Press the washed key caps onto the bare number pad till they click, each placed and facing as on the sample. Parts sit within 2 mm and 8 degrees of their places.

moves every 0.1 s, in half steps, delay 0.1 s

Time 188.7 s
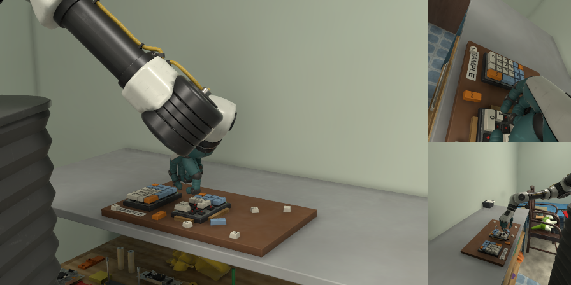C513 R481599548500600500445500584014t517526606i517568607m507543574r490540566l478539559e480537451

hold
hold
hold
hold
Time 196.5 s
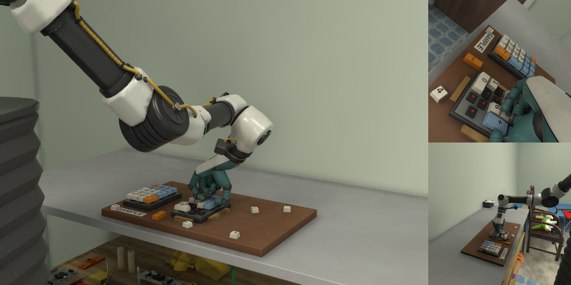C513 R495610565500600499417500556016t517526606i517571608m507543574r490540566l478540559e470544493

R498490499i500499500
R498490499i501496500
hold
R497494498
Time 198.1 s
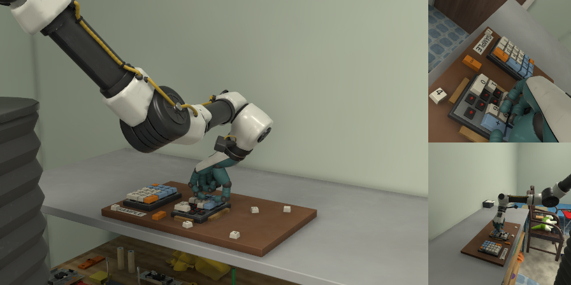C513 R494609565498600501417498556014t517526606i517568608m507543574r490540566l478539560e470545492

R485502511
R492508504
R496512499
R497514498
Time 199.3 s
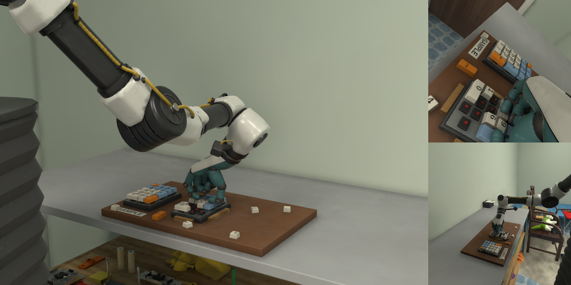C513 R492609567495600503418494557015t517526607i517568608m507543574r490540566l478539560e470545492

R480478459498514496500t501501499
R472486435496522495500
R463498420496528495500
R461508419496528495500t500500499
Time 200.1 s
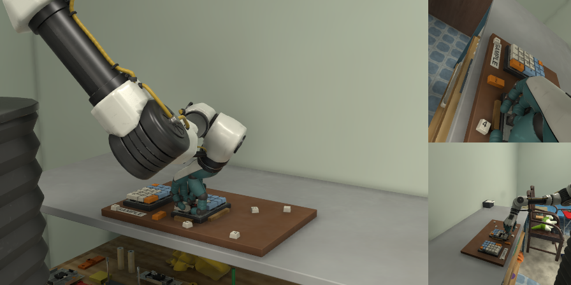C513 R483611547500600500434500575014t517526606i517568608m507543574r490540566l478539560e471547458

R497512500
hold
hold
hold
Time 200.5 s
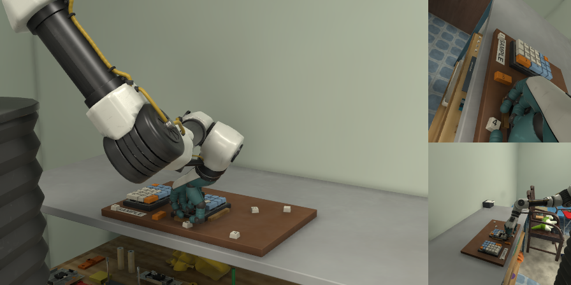C513 R482614546500600500435500576014t517526606i517568608m507543574r490540566l478539560e470547459

R500504500t500505500i500495500
R502510501
R500508500i500495500
Rt500502500i501495500
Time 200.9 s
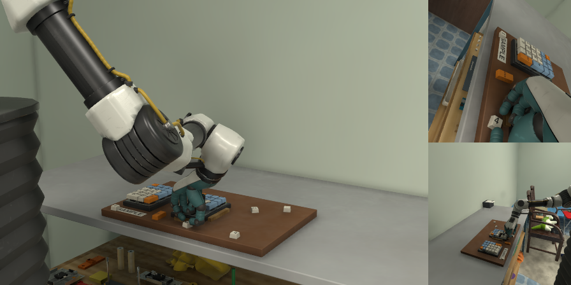C513 R483616546500600500435500576008t517530606i518563608m507543574r490540566l478539560e469548460

Ri501495500
Rt500502500i501495500
Rt500503500i500495500
Rt500504500i500495500
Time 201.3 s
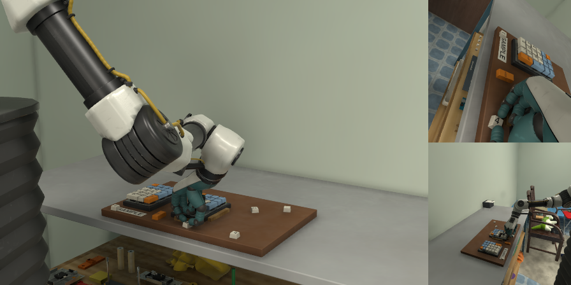C513 R483615546500600500435500576004t517532607i518558608m507543574r490540566l478539560e469548459

Rt500500499i500499499l501500499
Rm500500499r500500499
Rl501501498
Rm500500498r500500498
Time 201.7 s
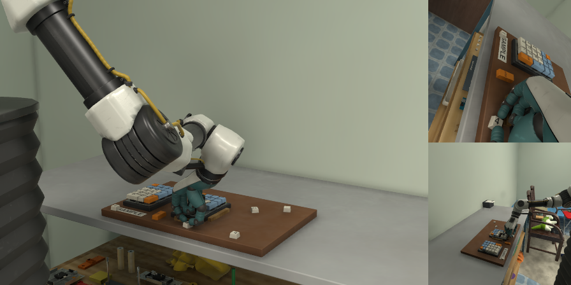C513 R483616546500600500435500576004t517531606i518558608m507543573r490540565l479539558e469548459

hold
hold
hold
hold
R499498502
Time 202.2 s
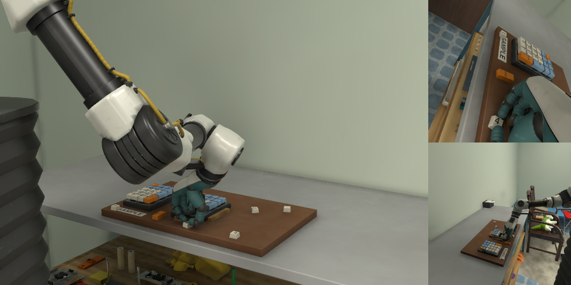C513 R483616546500600500435500576004t517531606i518558608m507543572r490540564l479540558e469548459

hold
hold
hold
R497478500
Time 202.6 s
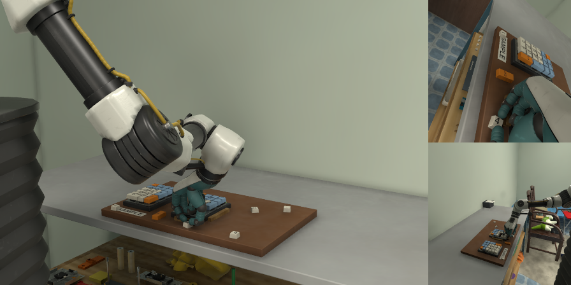C513 R483616546500600500435500576004t517531606i518558608m507543572r490540564l479540558e469548460

R498460503500502500500
R501452513500510500500
R504460525500524500500
R509470543500546500500
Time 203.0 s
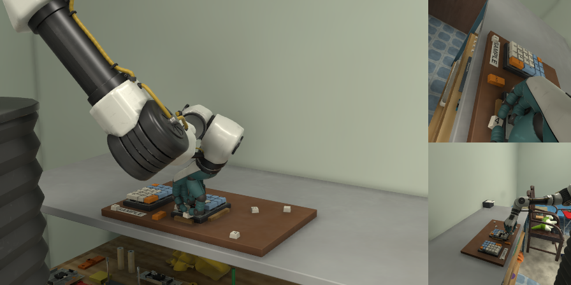C513 R483608549500600500440501580004t517531606i518558608m507543572r490540564l479540558e472546458

R509480557500568500500
R504488561500582500500
R497494557501588498500
R492496550501590498500
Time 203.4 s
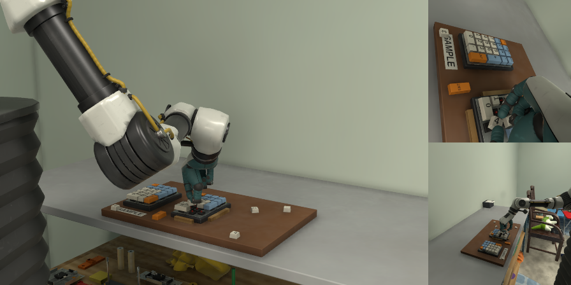C513 R485606559500600499487501599004t517531606i518558608m507543572r490540564l479540558e462553462

R488498545501590498500
R490500542501584498500
R491504538500574497500
R493504527500552497500
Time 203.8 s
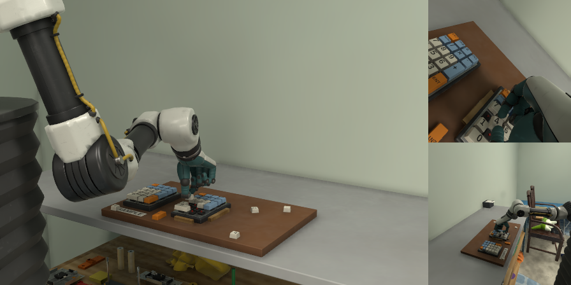C513 R483606568499600500543500590004t517531606i518558608m507543572r490540564l479540558e443561472

R496506517500532497500
R498504506
R498500503500504500500
hold
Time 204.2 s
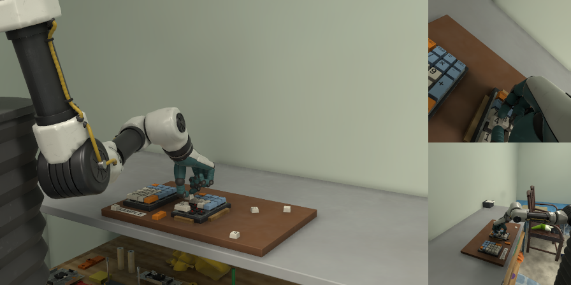C513 R483607570500600500555500583004t517531606i518558608m507543572r490540564l479540558e439562476

hold
hold
R497500498500504500500
R498500496500506500500
R498504496
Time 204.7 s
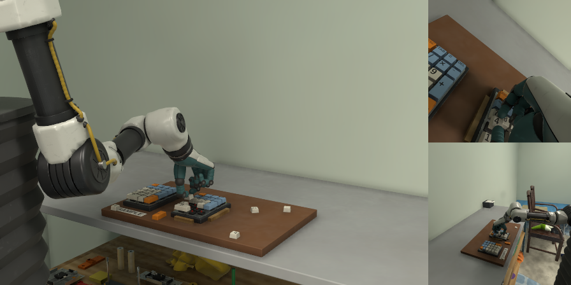C513 R483608570500600500557500582004t517531606i518558608m507543572r490540564l479540558e438562476

R498506499
R498508499
R497506500
R497504500
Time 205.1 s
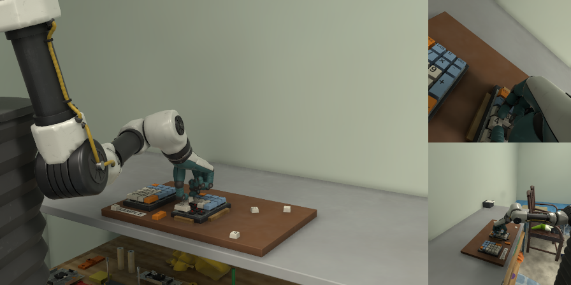C513 R483609569500600500557500582004t517531606i518558608m507543572r490540564l479540558e438562476

R497502500
R500500500i500498499
Ri500499500
hold
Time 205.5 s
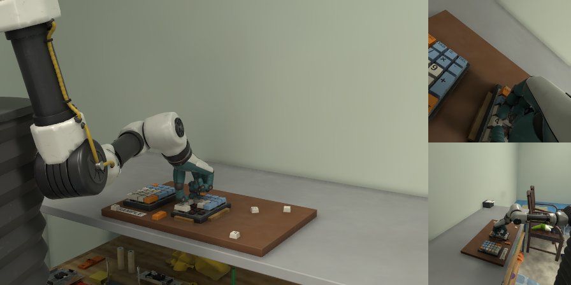C513 R483610569500600500557500582004t517532606i518558607m507543572r490540564l479540558e438562476

hold
R498500499500496500500
R497498500500490500500
hold
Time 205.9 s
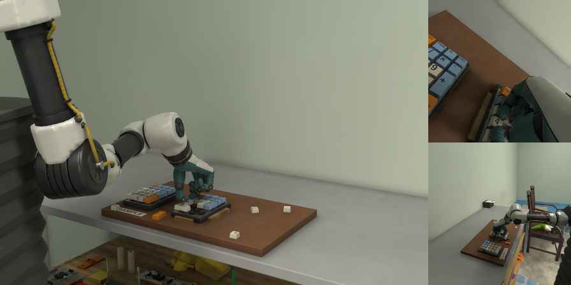C513 R483610569500600500556500583004t517531606i518558608m507543572r490540564l479540558e438562476

hold
hold
hold
Ri500499500
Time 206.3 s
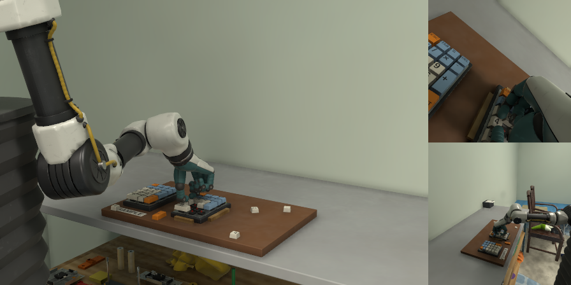C513 R483610570500600500554500584004t517531606i518558608m507543572r490540564l479540558e438562475

Rt500498500i500502500
Rt500495500i500505500
Rt500493500i499511500m500500501r500500501
Rt500497500i499511500l500500501
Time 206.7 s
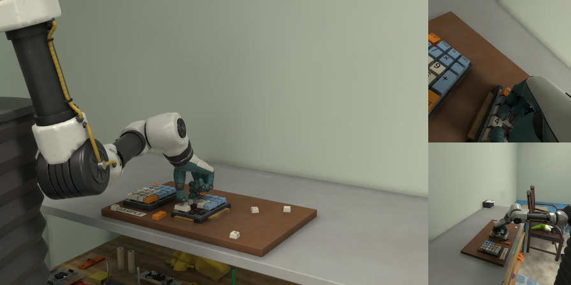C513 R483610569500600500554500584008t517528606i518560607m507543572r490540564l479540558e438562475

Ri498509500m500500502r500500502
Ri499506500
Ri499503500l500499501
R500496500
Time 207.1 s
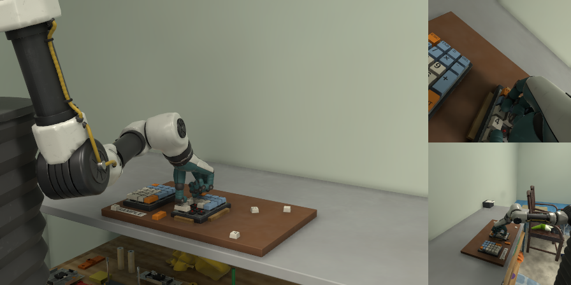C513 R483610570500600500554500584016t517526606i517571607m507543574r490540566l479540559e438562475

R500492500i500500501
R498490499i500498500
R497490500i500496500
R497492500
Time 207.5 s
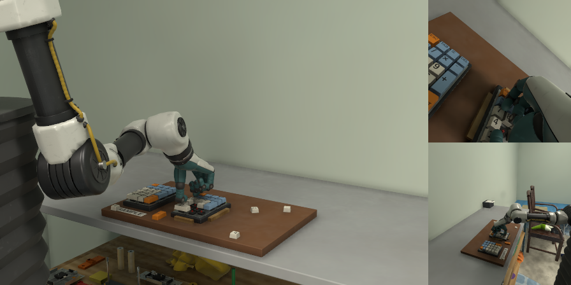C513 R483609569500600500554500584015t517526606i517571608m507543574r490540566l479539559e439562475

Ri500498500
hold
hold
R505498513505500496500
R510498524507500493500
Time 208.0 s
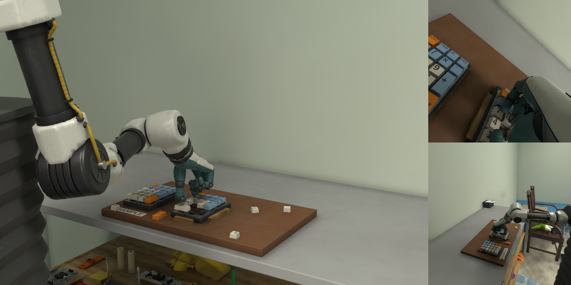C513 R483609570500600500554500584014t517527606i517568607m507543574r490540566l479539559e439562476

R510500524507500493500
R505504513505500496500
R502508504
R500512500
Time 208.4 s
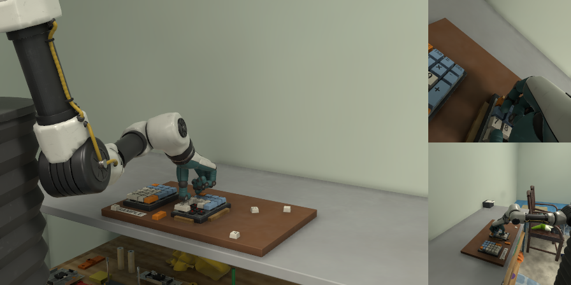C513 R485610574503600505554494584014t517527606i517568607m507543574r490540566l479539559e438562478

R498516499
R498518499t500500501
R500518500
hold
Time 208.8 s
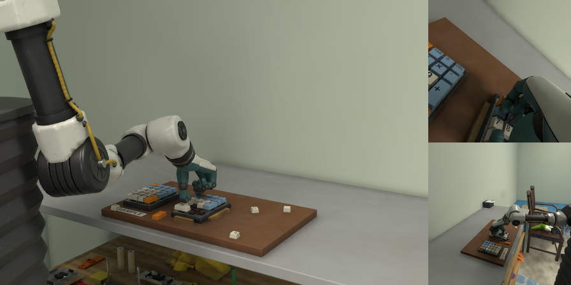C513 R485610574504600505554494584014t517527604i517568607m507543574r490540566l479539559e438562478

R500516500t500499503
hold
Ri500500501
R498508499t501498504
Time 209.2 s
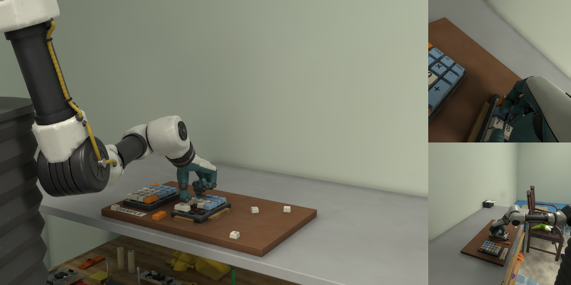C513 R485610574503600505554494584013t517527604i517567607m507543574r490540566l479539559e439562478

R498496499
R496486499500496500500t501497504i500500501
R488478499500490500500
R473476501500476500500i500500499
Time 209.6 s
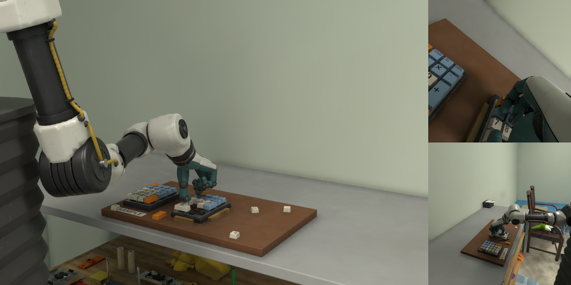C513 R485608574503600505551494586015t518525608i517568608m507543574r490540566l479539559e439562477

R453482501500458500500t500501498i500500499
R436490501497442500500
R424494503497430500500t499502498
R421496506497426500500
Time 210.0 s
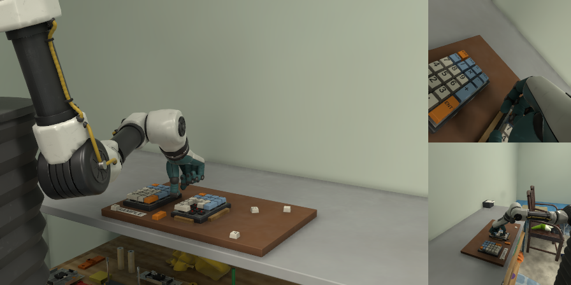C513 R474606574502600504519496598014t518526607i517568607m507543574r490540566l479539559e439562475

R416496505497422500500
R416496505496422502500
R415496507496420502500
R416500505497422500500
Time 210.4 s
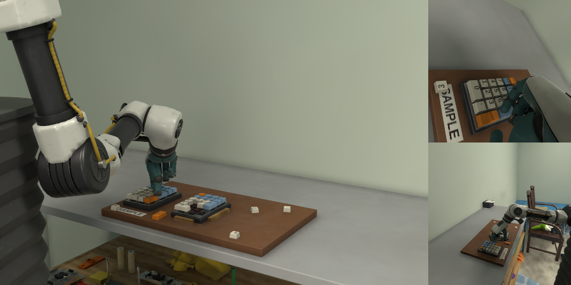C513 R458607575500600502467498594014t517526606i517568607m507543574r490540566l479539559e438562479

R414506504497422500500
R417516503497424500500
R424526503497430500500
R440530502498446499500
